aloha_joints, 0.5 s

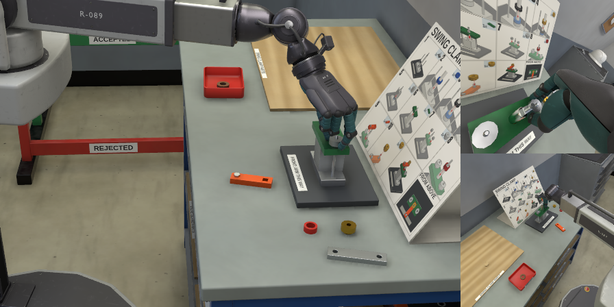R joints 6 89 94 -26 -58 49, 725 -123 978, 8 2 -100, 70 -72 4, 21, tips 15 27 121, 26 61 123, 8 66 124, -7 29 65, -17 31 57. Torso joints 686. Camera 589 -1377 1661, -5 86 -50, 100 7 3
[0.100, 1.547, 0.094, -0.452, -1.004, 0.861, 0.23, 0.015, 0.027, 0.121, 0.026, 0.061, 0.123, 0.008, 0.066, 0.124, -0.007, 0.029, 0.065, -0.017, 0.031, 0.057, 0.686]

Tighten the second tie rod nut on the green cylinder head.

[0.224, 1.548, 0.088, 0.073, -0.868, -0.015, 0.38, 0.014, 0.019, 0.121, 0.025, 0.072, 0.123, 0.007, 0.073, 0.123, -0.008, 0.029, 0.070, -0.017, 0.031, 0.061, 0.686]
